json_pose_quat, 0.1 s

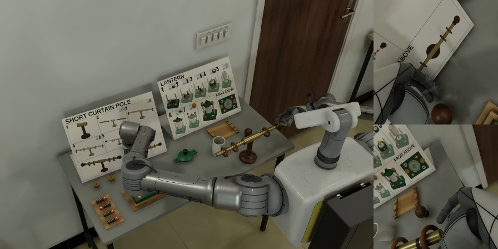R 564 -283 127, -9 90 -42, 84 -16 -52, 30, tips 14 18 123, 17 81 123, 7 48 69, -11 46 61. L 684 413 46, -42 17 -89, -86 22 45, 53, tips 13 -16 134, 25 -86 135, 7 -86 135, -11 -43 71. Base. Camera -489 763 1441, 65 -34 -68, -45 -89 1
{"right": {"position": [0.564, -0.283, 0.127], "rotation": [0.488, -0.727, -0.428, -0.223], "gripper": 0.030, "thumb": [0.014, 0.018, 0.123], "index": [0.017, 0.081, 0.123], "middle": [0.007, 0.048, 0.069], "ring": [-0.011, 0.046, 0.061]}, "left": {"position": [0.684, 0.413, 0.046], "rotation": [0.117, 0.590, -0.773, -0.202], "gripper": 0.053, "thumb": [0.013, -0.016, 0.134], "index": [0.025, -0.086, 0.135], "middle": [0.007, -0.086, 0.135], "ring": [-0.011, -0.043, 0.071]}, "base": [0.000, 0.000, 0.000]}

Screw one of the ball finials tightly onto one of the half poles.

{"right": {"position": [0.565, -0.293, 0.128], "rotation": [0.489, -0.727, -0.427, -0.223], "gripper": 0.040, "thumb": [0.012, 0.011, 0.129], "index": [0.016, 0.090, 0.130], "middle": [0.007, 0.046, 0.076], "ring": [-0.011, 0.043, 0.068]}, "left": {"position": [0.680, 0.415, 0.036], "rotation": [0.116, 0.590, -0.773, -0.202]}}
